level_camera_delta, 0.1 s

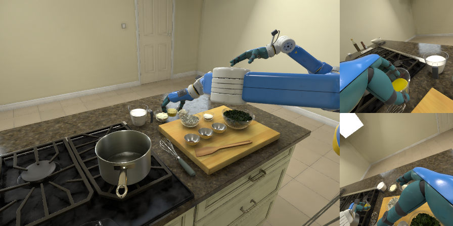R 360 241 1035, -77 38 -52, -45 26 85, 96, tips 15 -12 123, 21 106 124, 4 106 125. L 17 435 881, -24 90 36, 95 15 27, 48, tips 15 -12 125, 21 -76 125, 4 -75 125. Camera 618, 1 46 89, 100 -2 0

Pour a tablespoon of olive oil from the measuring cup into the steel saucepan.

R500500499500500500500 L476464462499501499485t501489499i500506500m500502500
